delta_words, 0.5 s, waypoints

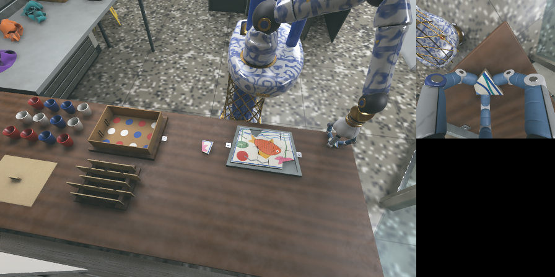R 533 751 447, -1 100 -1, 18 -1 -98, 30, tips 0 -24 132, 19 11 132, -20 11 132. Base. Camera 753, 0 85 53, 100 0 0

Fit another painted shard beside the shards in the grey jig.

R left 60 up 39 away 8 ccw 16 close 15t500506497i491496495m508496496 B500500500
